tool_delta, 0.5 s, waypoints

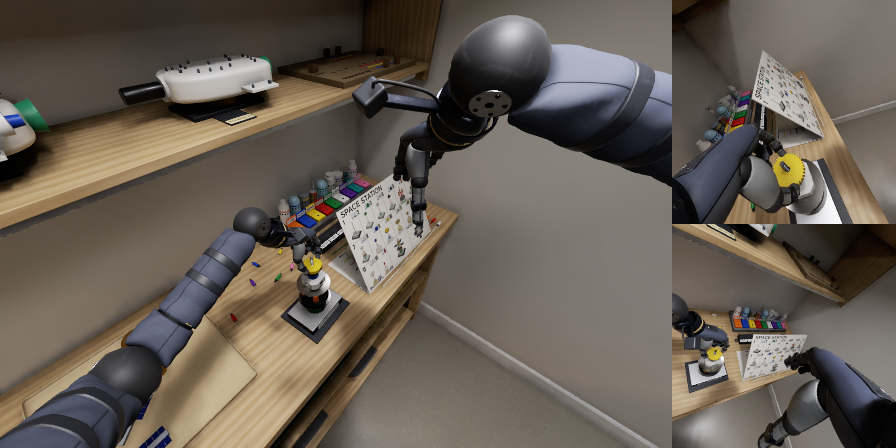R 114 248 362, 0 100 0, -3 0 100, 96, tips 15 -12 123, 21 106 124, 4 106 125, -13 107 122, -28 104 102. L -63 552 486, 23 97 -12, -47 0 -88, 27, tips 15 -18 124, 15 -74 125, 6 -45 63, -10 -43 56, -22 -42 51. Base. Head -2 41. Camera 776, 0 65 76, 100 0 0

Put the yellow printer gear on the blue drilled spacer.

R500500500 L497498499500500500485t501488498i500510498m500500500r500500500l500500500 B500500500
